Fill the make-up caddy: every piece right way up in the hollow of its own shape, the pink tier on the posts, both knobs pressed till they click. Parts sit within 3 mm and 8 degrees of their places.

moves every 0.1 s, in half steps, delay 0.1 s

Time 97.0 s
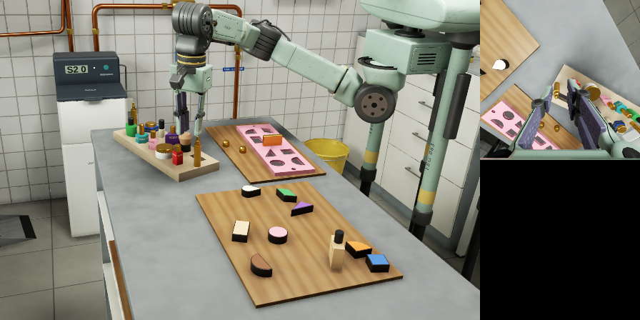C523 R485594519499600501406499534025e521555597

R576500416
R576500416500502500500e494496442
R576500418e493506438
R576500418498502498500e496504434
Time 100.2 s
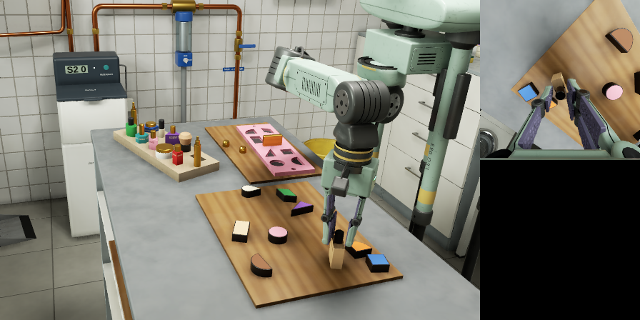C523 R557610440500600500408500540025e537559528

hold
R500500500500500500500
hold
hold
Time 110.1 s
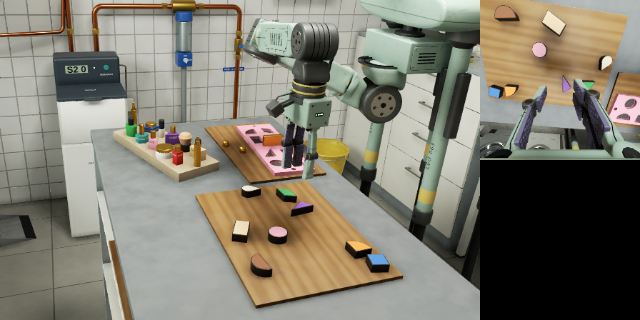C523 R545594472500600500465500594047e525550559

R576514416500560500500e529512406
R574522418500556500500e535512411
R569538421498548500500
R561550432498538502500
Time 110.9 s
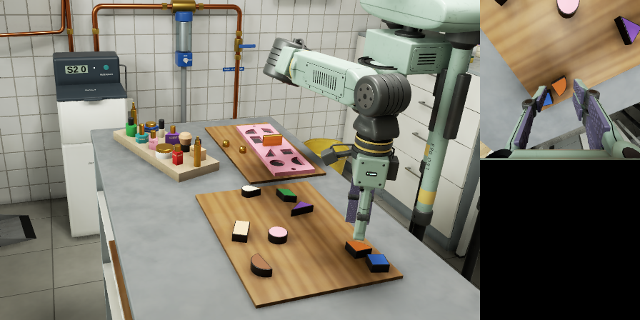C523 R567611448500600501514499599047e535556531

R500516500
hold
hold
R500500500
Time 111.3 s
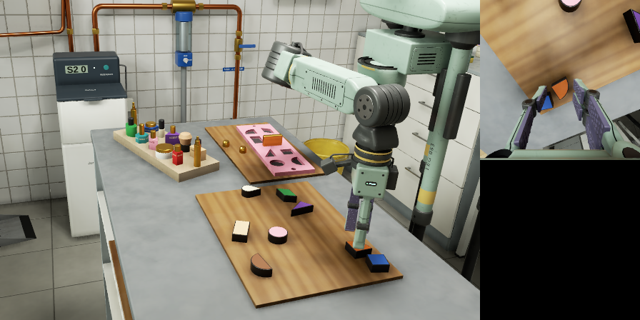C523 R567613448500600500514500599047e535557532

R500502500
R500514500500498500500
R498528500
R498530500
R500524500
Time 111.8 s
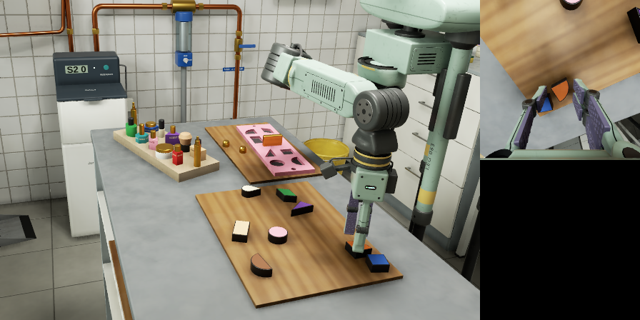C523 R567617448500600500513500599047e534559531

hold
R500504500
hold
R500500500500500500479
hold
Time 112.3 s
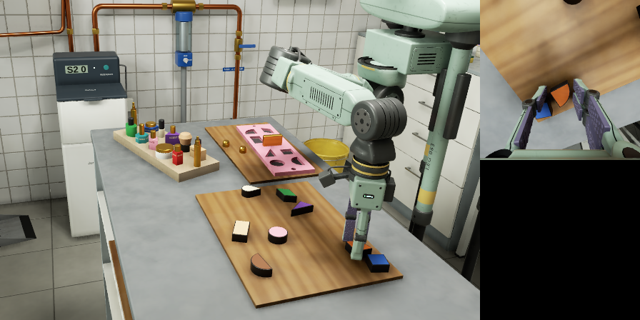C523 R567619448500600500513500599047e534560531

hold
hold
hold
hold
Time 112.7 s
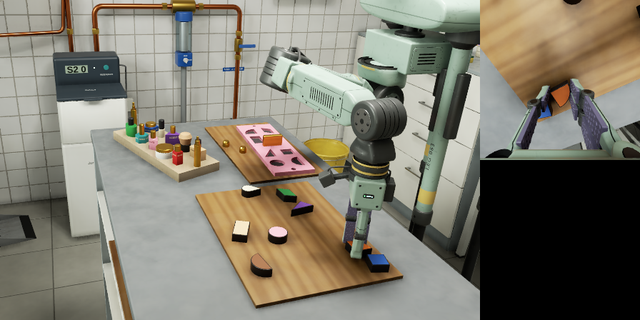C523 R567619448500600500513500599035e534560531

hold
hold
hold
hold
R500480502
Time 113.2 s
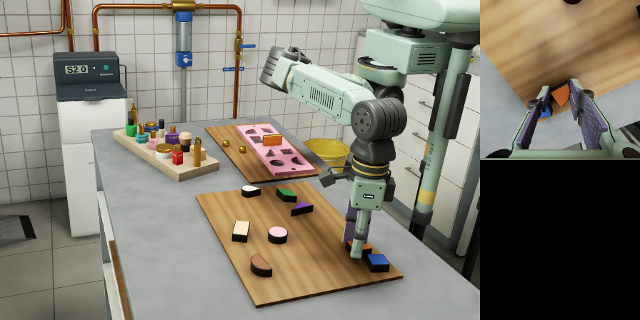C523 R567619448500600500513500599034e534560531

R497458508
R488444534500496500500
R478448563500490500500
R470458586500482500500
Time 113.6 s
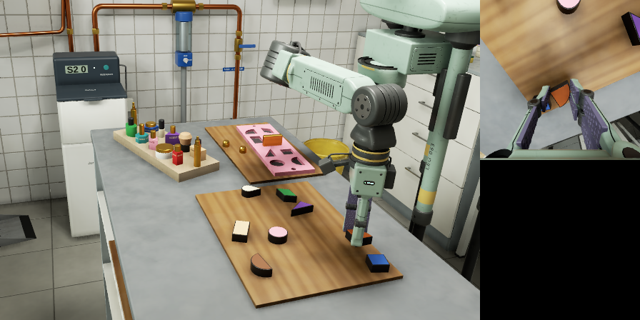C523 R566610452499600500511500599034e532554539

R468472598502474498500e457496590
R465484605502468498500
R464492609502464498500
R464496609502464500500
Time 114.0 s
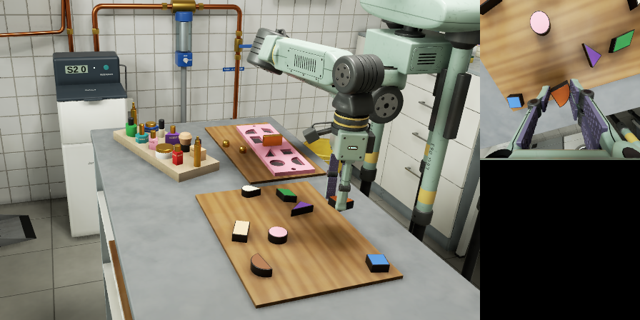C523 R559605473500600499492501600034e523554559

R466498610502464500500
R464500607502466498500
R463502611502464498500e482536609
R464502607502466498500e489540606
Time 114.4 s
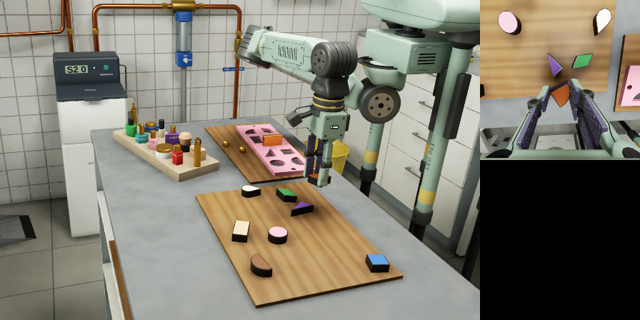C523 R551604496500600499467501594034e518559583

R464502607502466500500e501532608
R464500609502464500500e517512617
R463500611502464500500e528508623
R464500607502466498500e541500621
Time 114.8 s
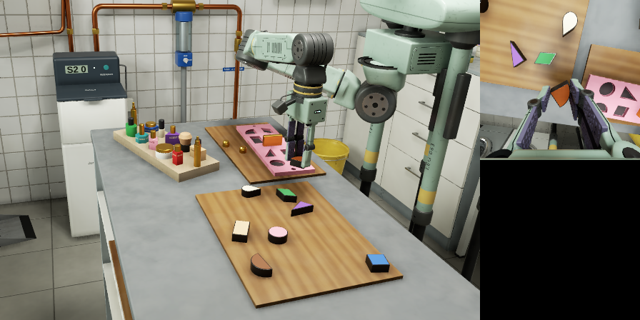C523 R544604519499600499444500583034e521563608

R465502605502466498500e553496621
R464500609502464500500e564498619
R464500607502464500500e571500611
R465500605502466500500e581496604
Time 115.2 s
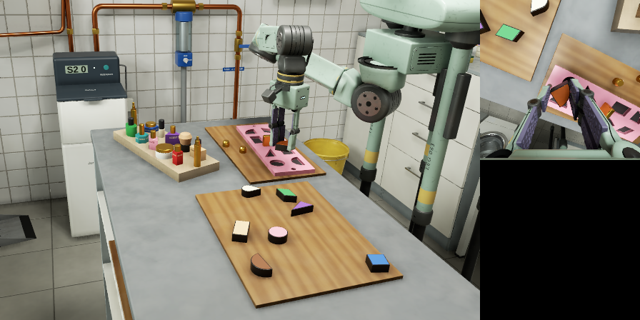C523 R536604541500600499425500566034e534563633

R466500606502466500500e584500595
R466500608502466500500e592496586
R464500607500466498500e598490575
R462502607500466500500e600490565
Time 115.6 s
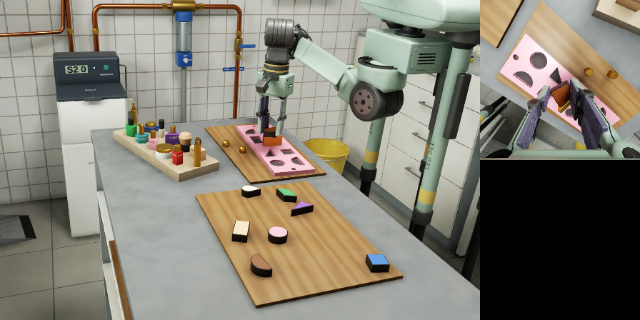C523 R529605564500600500411500546034e553563652

R464504607502466500500e586506554
R467512602502470500500e578506543
R469520590502476500500e567504533
R478530567e545514522
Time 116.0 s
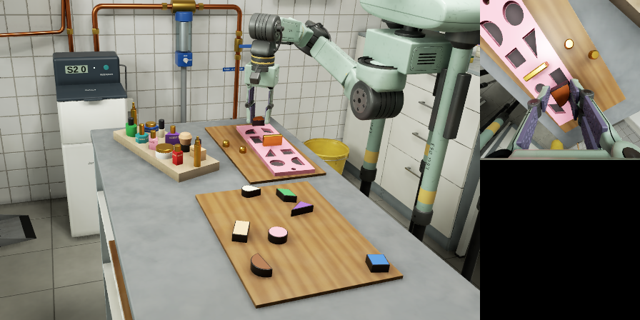C523 R521606586501600499403501524034e571564661

R484536542e524520515
R493532517502498500500
R497524504
R500514500
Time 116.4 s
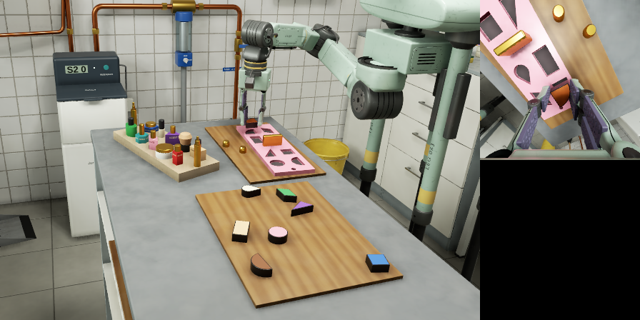C523 R519613594500600500402500520034e574567664

R500508500
hold
hold
hold
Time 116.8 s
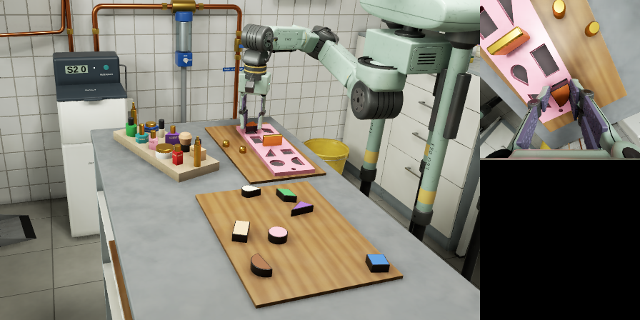C523 R519615594500600500402500520034e574568664

R500502498
R500504498500502500500
R500508498
R500508500
R500508500
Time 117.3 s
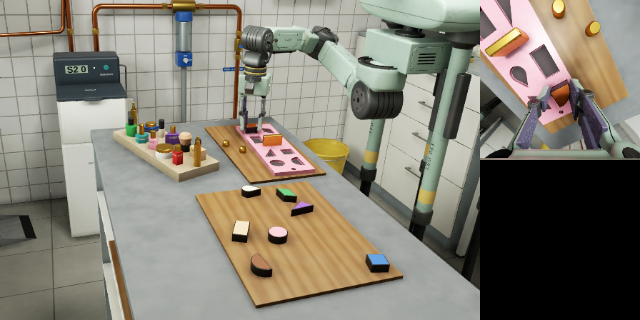C523 R519616593500600500402500521034e573568664

R500508500
R500510500
R500510500
R500508500
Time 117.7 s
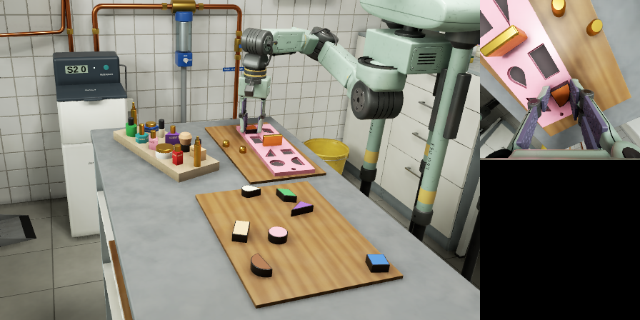C523 R519618593500600500402500521034e573569664

hold
hold
R500502500500500500510
R500502500500500500507
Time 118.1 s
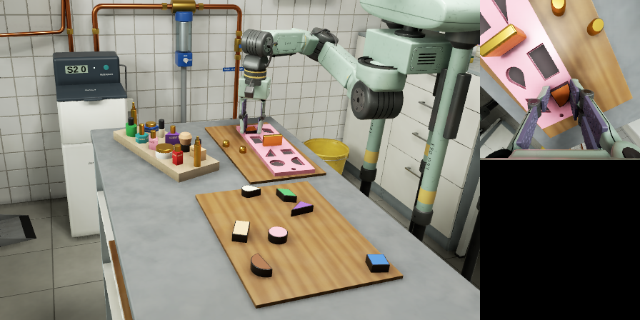C523 R519618593500600500402500521035e574570664

hold
hold
hold
hold
R500478498
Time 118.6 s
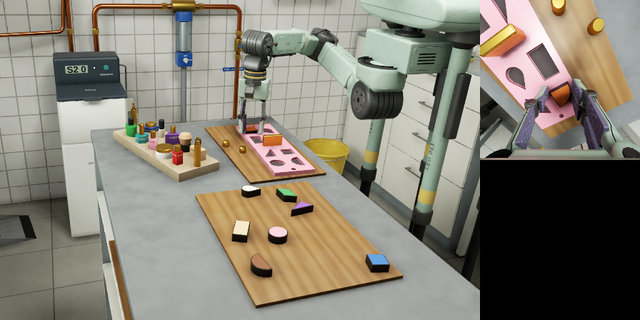C523 R519618593500600500402500521042e574570664

R501458492
R508450467500498500500
R513456437500494500495
R518468410500486500500
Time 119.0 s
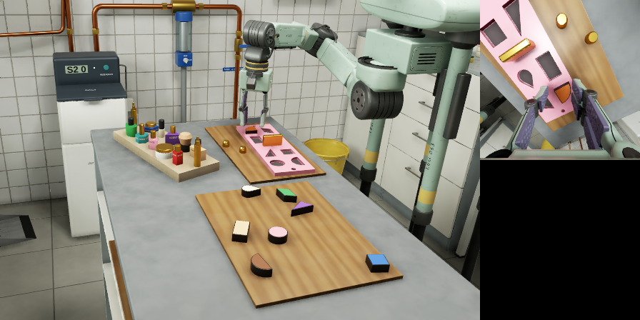C523 R520609587500600500402500519042e569564661

R521480396500480500500
R522492392498476500500
R522498392498474500500
R522500392498474500500
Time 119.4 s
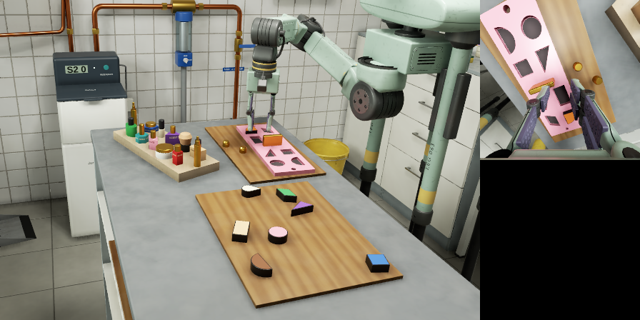C523 R525606565500600500400500503037e554557649

R522500392500474498500
R522500390498474500500
R521500394498476500500e417512410
R522500392498476500500e418518402
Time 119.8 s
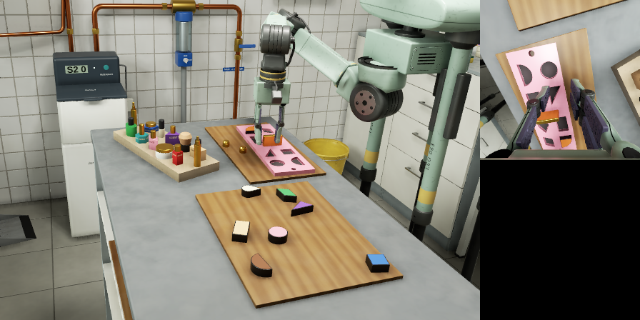C523 R529606542500600500401500485037e537554631

R522504390498474500500
R522504392498474500500
R522504392498474500500
R519506398500478502500
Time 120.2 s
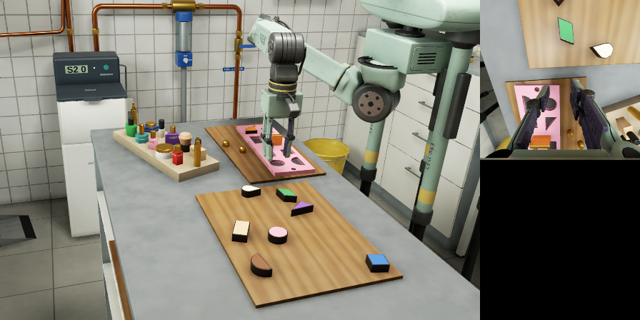C523 R534607519501600500406501467037e525554608

R518510400500480502500e463524394
R517514418498486500500e468540411
R512518435498492500500
R507520461
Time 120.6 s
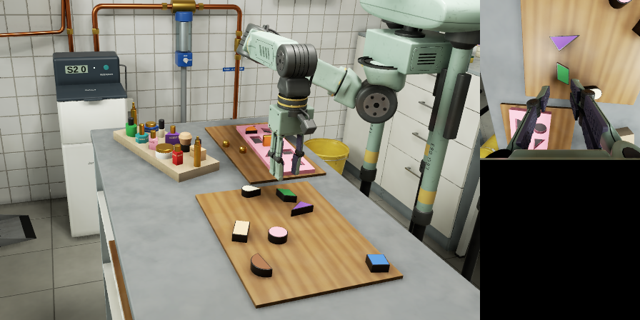C523 R538610501501600501410501456037e519558589

R505520483
R501514496
hold
hold
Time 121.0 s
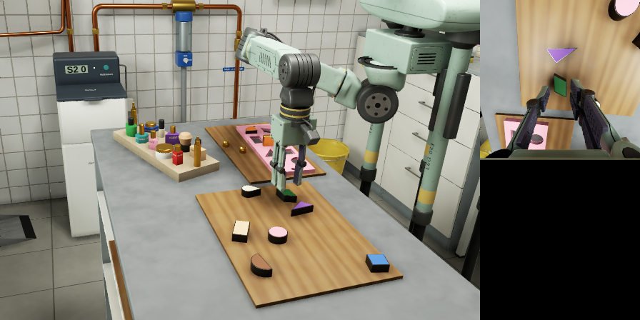C523 R538613499500600500410500456037e518559586

hold
R498516500
R498530500
R498532500
R500524500
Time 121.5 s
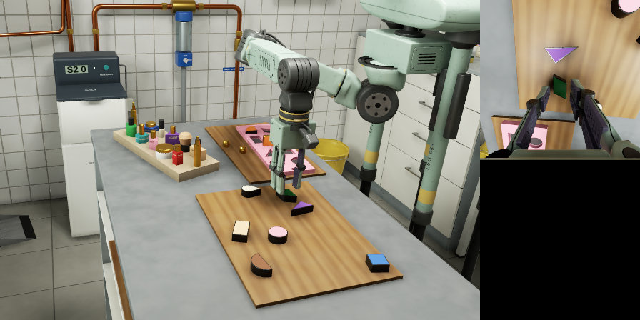C523 R538617499500600500410500456037e518561586

R500512502
R500504500
hold
R500500500500500500479
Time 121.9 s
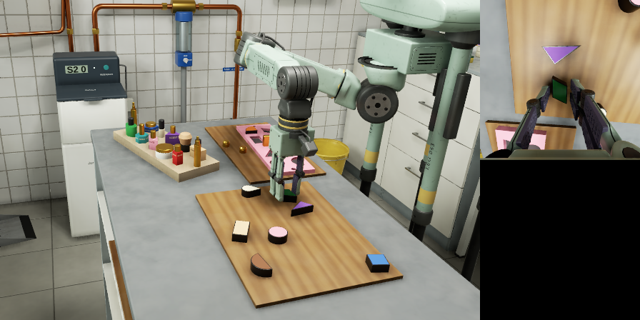C523 R538619499500600500410500456037e517562587

hold
hold
hold
hold
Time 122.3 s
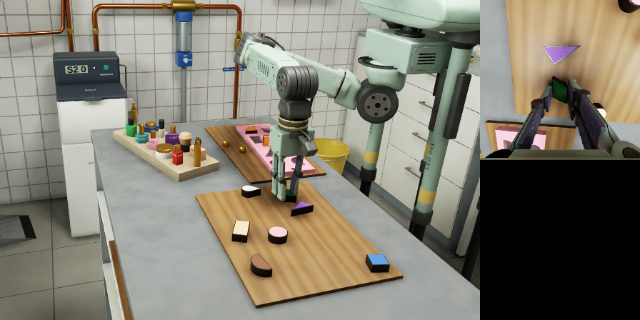C523 R538619499500600500410500456026e517562587

hold
hold
hold
hold
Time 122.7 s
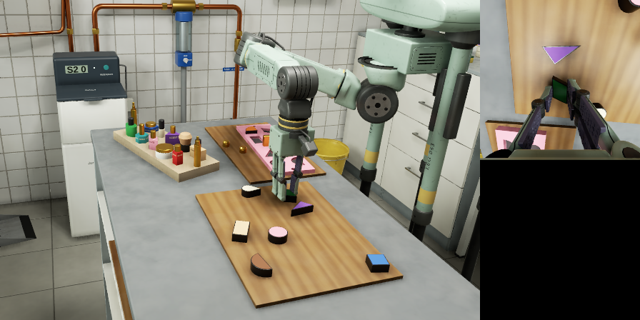C523 R538619499500600500410500456025e517562587

hold
R500480502
R499460508
R498448532
R495448560
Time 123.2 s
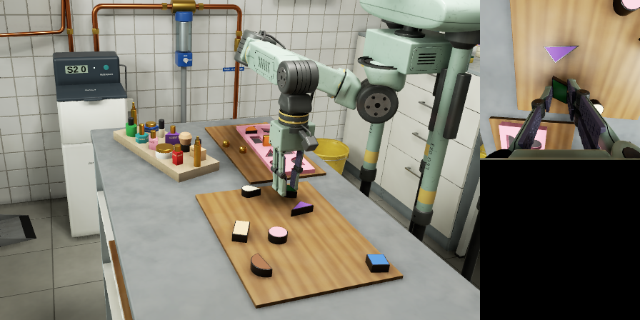C523 R538613500500600500410500456025e519559590

R494458586500502500500
R493470602500504500500
R492484608502506498500
R492490610502506498500
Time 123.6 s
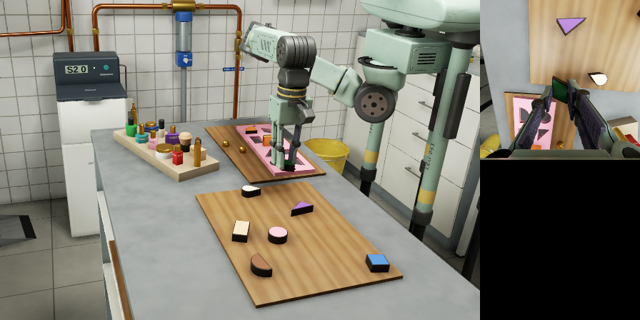C523 R537605518499600499409499458025e523559610

R492496610502504498500
R492498610502504498500
R492500612502506498500e571506611
R492500610e580504606
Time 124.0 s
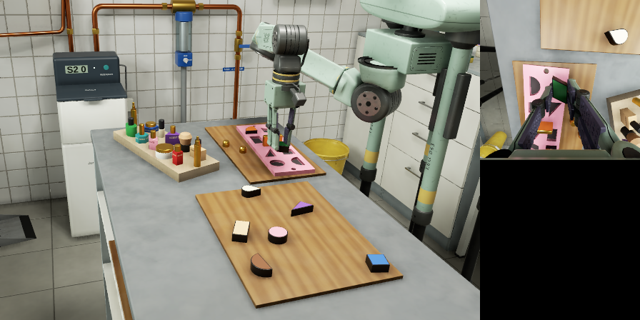C523 R535604542500600499408500461025e535563634

R494500609502504500500e590502598
R492502610500506500500e601504592
R492502612e613498584
R492500610502504498500e617494574
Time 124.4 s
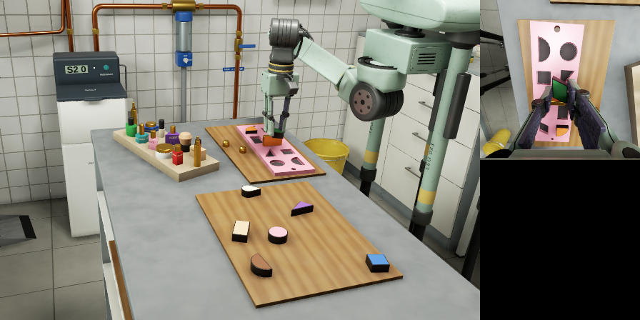C523 R533605565500600499406499465025e556564654

R492502608502506500500e621488559
R493506606502506500500e615498549
R493514604e609498536
R494520590502502500500e589508526
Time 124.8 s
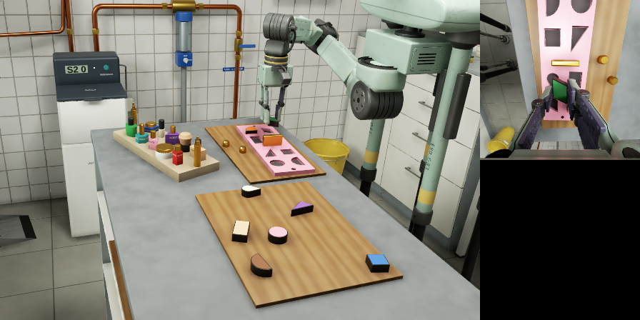C523 R532605588500600499405500468025e581563665

R494530564e556520518
R497536538e526526511
R499532514
R499522504500500500500
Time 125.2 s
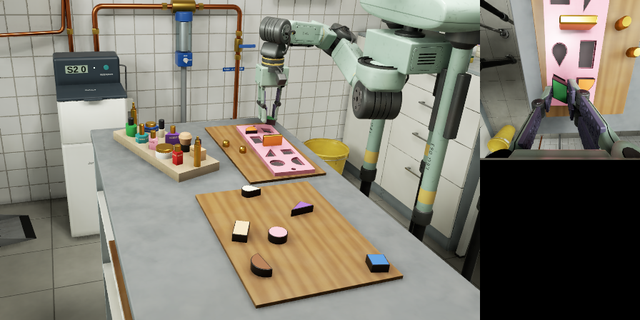C523 R531612600500600500405500469025e589568668

R498512500
R500508500
hold
hold
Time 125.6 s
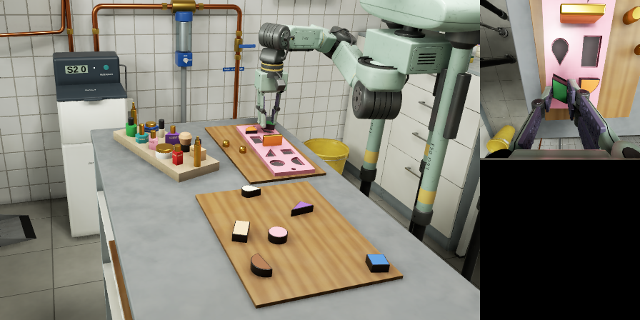C523 R531614600500600500405500469025e589569668

hold
R498502498
R500504498500502500500
R500506498
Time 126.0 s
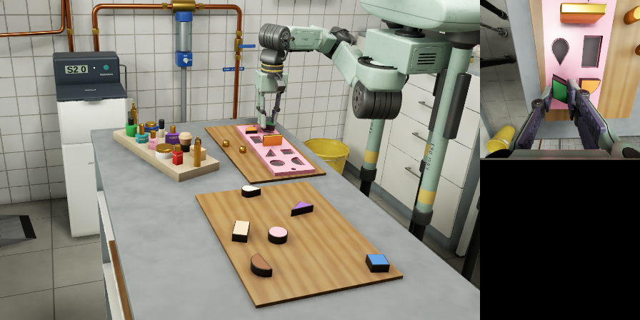C523 R531615600500600500405500469025e589569668

R500508498
R500508498
R500508500
R500508500
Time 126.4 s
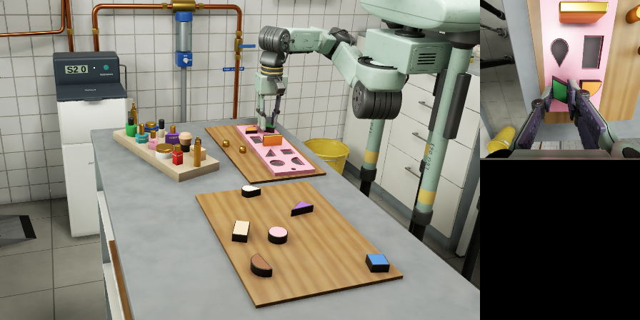C523 R531617600500600500405500470025e589570668

R500510500
R500510500
hold
hold
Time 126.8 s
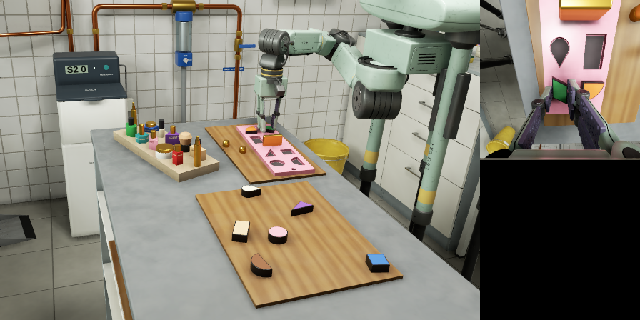C523 R531618600500600500405500470025e589570668

R500500500500500500510
R500500500500500500507
hold
hold
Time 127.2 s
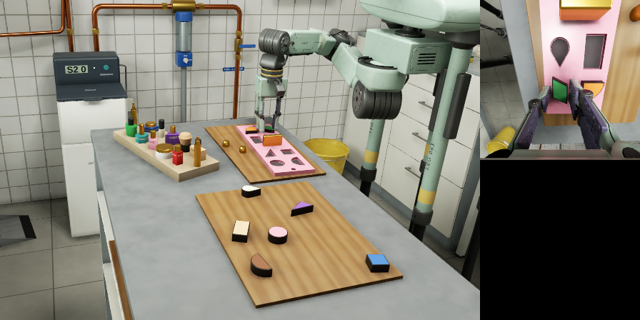C523 R531618600500600500405500470032e589570668

hold
hold
R500478498
R502458490
R505450460500494500500
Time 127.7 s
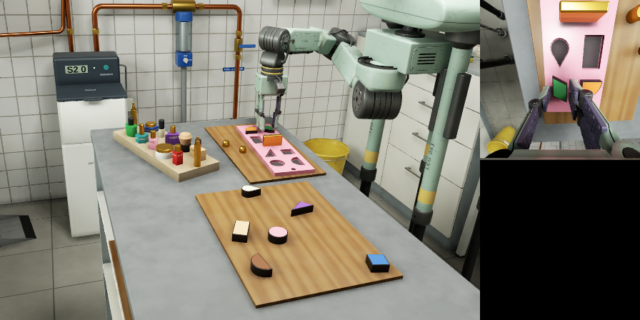C523 R531614599500600500405500470032e588568668

R509456428500484500506
R511470404500466500500
R514484391500452498500
R515494387500446498500e392472446
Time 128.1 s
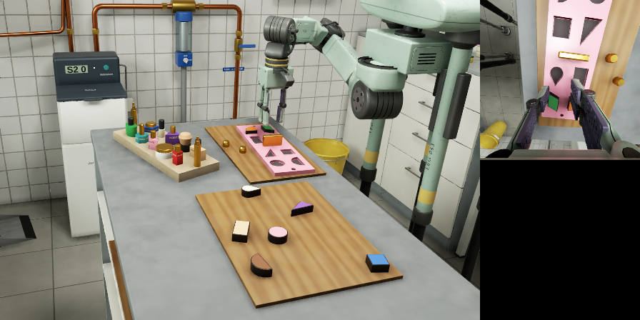C523 R533607581500600500413500450038e572561661

R517500383500442500500e392474436
R517502385498442500500e396478426
R517500385498442500500
R515500385498442500500
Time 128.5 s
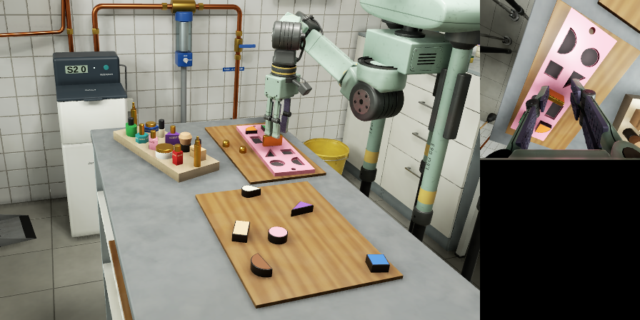C523 R537606556500600501442501419038e549555645

R515500387498444500500
R515500387498444500500
R513500386498444500500
R513502384498444500500
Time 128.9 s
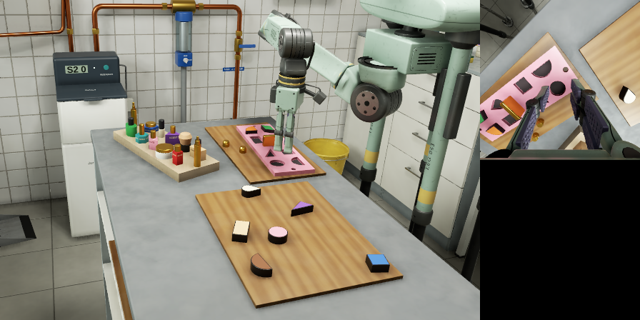C523 R540606532500600501479501402038e531553622

R513502384498444500500
R515502385498444500500
R515504385498442500500e467506378
R513508386498444502500
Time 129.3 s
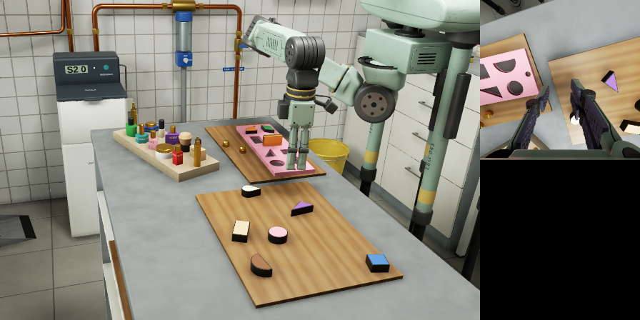C523 R543607508501600501520501402038e521554595

R512510390498448502500
R511514406498464502500
R507518428498482500500
R502522456498494500500
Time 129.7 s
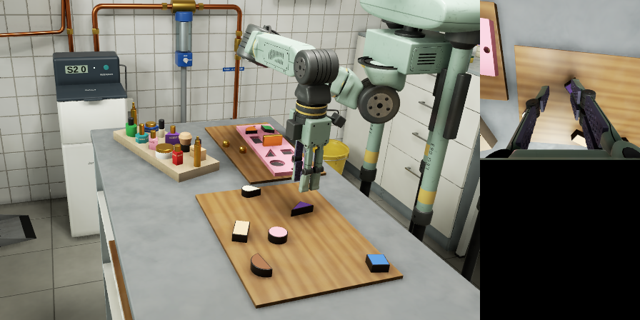C523 R546609489500600501545501411038e519556574

R500522480
R499514494498500502500
hold
hold
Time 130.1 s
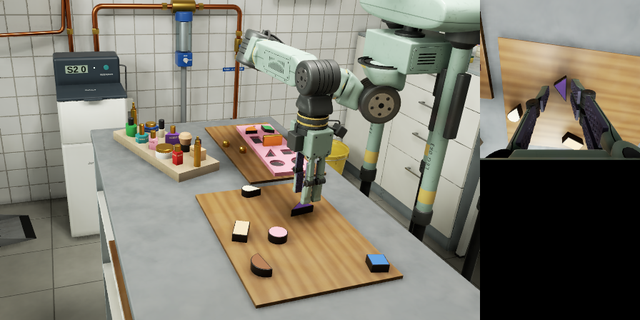C523 R546612486500600500546500411038e519558572

hold
R500518502
R502532502500498500500
R502534500
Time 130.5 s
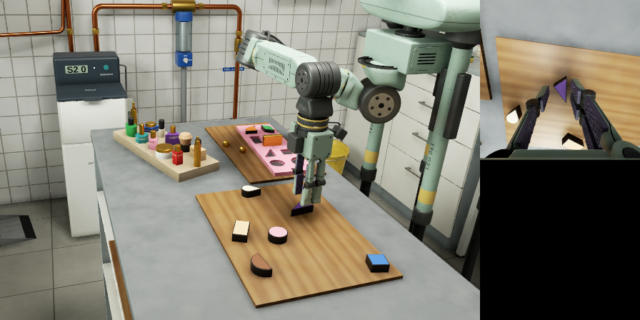C523 R546616486500600500546500411038e518559572

R502526500
R502514500
hold
hold
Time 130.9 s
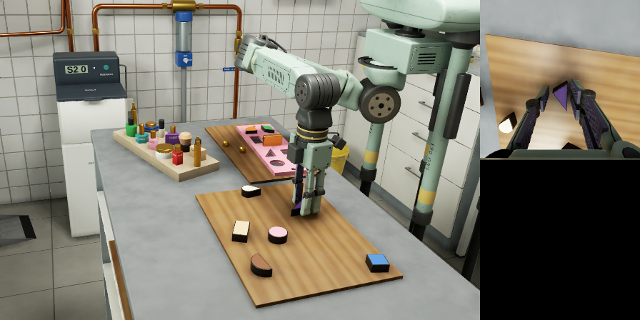C523 R547619486500600500547500412038e518561572

R500500500500500500478
hold
hold
hold
hold
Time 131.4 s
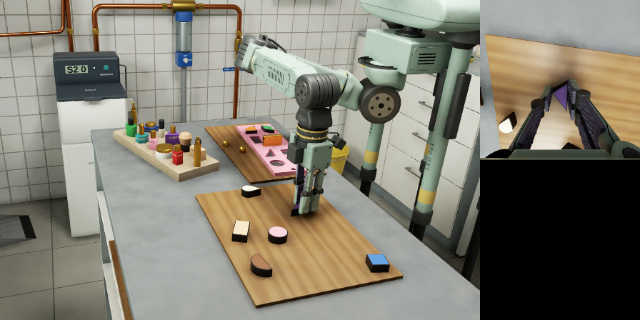C523 R547619486500600500547500412026e518561572

hold
hold
hold
hold
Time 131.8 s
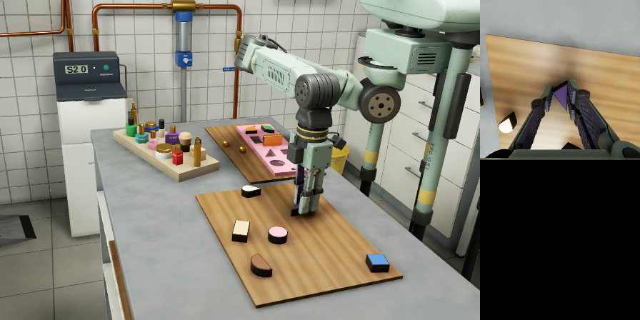C523 R547619486500600500547500412025e518561572

hold
R499482504
R496464513500502500500
R491462539500516500500
R487474563500532500500
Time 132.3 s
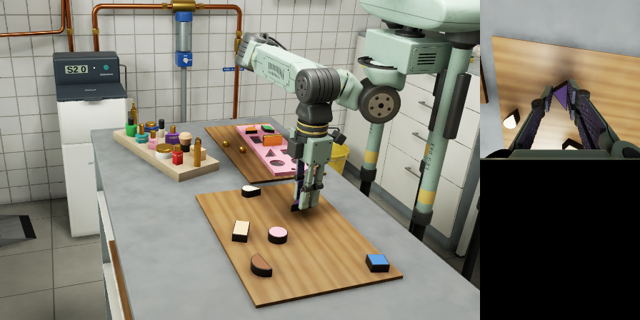C523 R546614488500600500545500411025e519558576

R486484567500548500500
R487490561502560498500e501504561
R488496557502566498500e500510555
R488498555500568498500
